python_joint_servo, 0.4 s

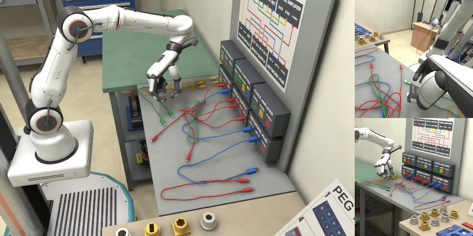R joints -19 25 84 -73 140 134, 529 36 82, 13 -36 -92, -94 -33 0, 5, tips 24 48 155, 26 86 157, 9 62 105, -14 57 93, -30 55 84. Torso joints 320. Base. Camera 428 -953 775, 11 78 -62, 99 -16 -3
arm.servo_j([-0.331, 0.440, 1.466, -1.271, 2.439, 2.334])
arm.gripper.move(0.005)
arm.move_thumb(0.024, 0.048, 0.155)
arm.move_index(0.026, 0.086, 0.157)
arm.move_middle(0.009, 0.062, 0.105)
arm.move_ring(-0.014, 0.057, 0.093)
arm.move_little(-0.030, 0.055, 0.084)
torso.move(0.320)
base.move(0.000, 0.000, 0.000)

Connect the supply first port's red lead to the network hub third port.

arm.servo_j([-0.114, 0.539, 1.329, -1.334, 2.526, 2.281])
arm.move_thumb(0.024, 0.047, 0.154)
arm.move_middle(0.009, 0.062, 0.104)
arm.move_ring(-0.014, 0.057, 0.094)
